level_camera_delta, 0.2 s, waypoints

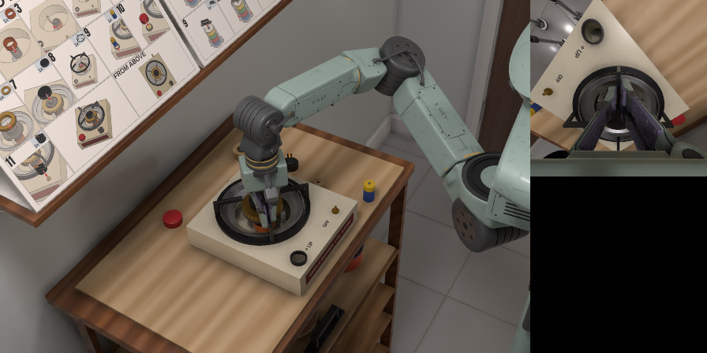R -65 1041 979, 0 100 0, -98 0 -21, 5. Base. Camera 1172, -5 69 72, 100 7 0

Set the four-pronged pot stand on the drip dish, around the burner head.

R500500500500500500515
